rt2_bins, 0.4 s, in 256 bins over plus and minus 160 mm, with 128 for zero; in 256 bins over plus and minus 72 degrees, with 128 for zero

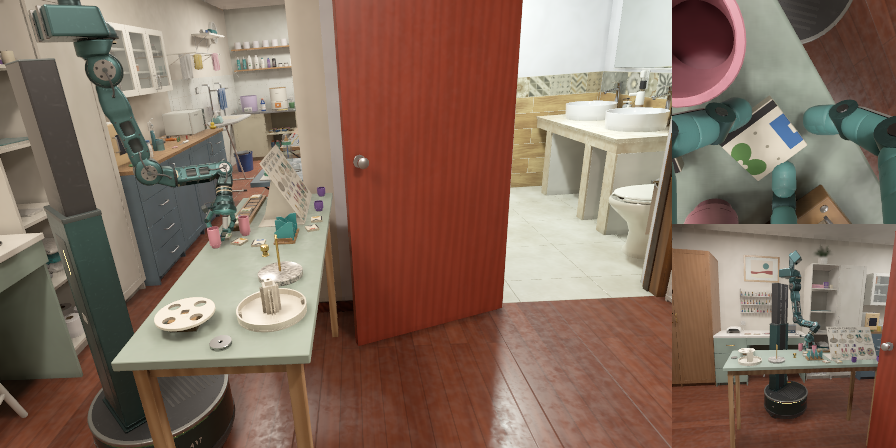R 323 -104 23, -18 21 -96, 33 93 14, 45, tips 0 -34 152, 21 12 149, -31 18 152. Base. Camera -419 -1558 601, 64 69 -34, 71 -70 -7

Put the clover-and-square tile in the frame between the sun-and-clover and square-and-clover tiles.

0 149 162 165 126 125 161 203 128 128 128 128 128 128 128 128 128 128 128 128
